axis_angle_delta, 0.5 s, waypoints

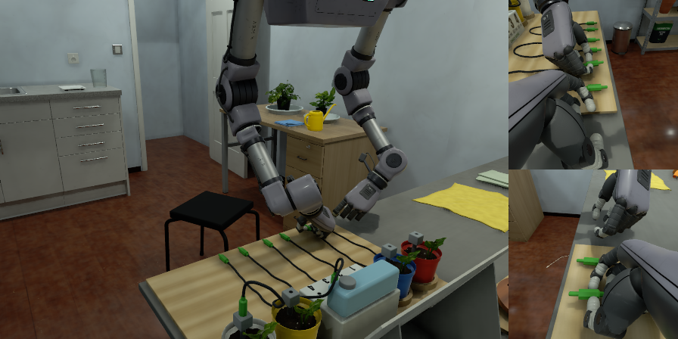R 15 -23 20, -51 0 -86, 23 97 -13, 1, tips 14 33 108, 21 54 109, 5 43 71, -11 40 63, -27 38 57. L 12 121 34, -51 -2 -86, -26 96 13, 19, tips 15 -23 108, 23 -70 110, 5 -43 74, -11 -40 66, -27 -38 59. Base. Camera 724 -720 541, -77 55 -32, 57 82 1

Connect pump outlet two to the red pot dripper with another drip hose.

right position: 1.1 -6.0 2.9; rotation: -0.03 -1.00 0.01 1.9; gripper: 0.0; thumb: 0.4 1.5 -0.7; index: -0.1 -1.2 -0.8; middle: 0.0 0.0 -0.6; ring: 0.0 0.1 -0.5; little: 0.0 0.0 -0.3
left position: 0.2 -6.3 0.0; rotation: -0.04 0.01 -1.00 0.5; gripper: 1.9; thumb: 0.0 0.0 0.0; index: 0.0 0.1 0.0; middle: 0.0 0.0 0.0; ring: 0.0 0.0 -0.1; little: 0.0 0.0 -0.1
